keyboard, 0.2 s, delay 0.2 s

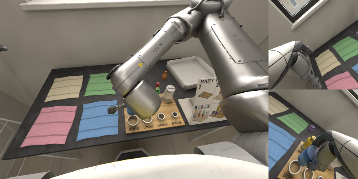R -9 419 237, 0 100 0, -13 0 99, 48, tips 13 16 134, 26 81 135, 7 81 135, -11 46 60. L -510 203 302, 0 100 0, 14 0 -99, 104, tips 9 10 133, 25 -112 135, 7 -113 135, -11 -113 131. Base. Head -8 52. Camera 630, 0 79 61, 100 0 0

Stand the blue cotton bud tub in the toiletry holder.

R> f28 s3 x15 middle -1 1 1
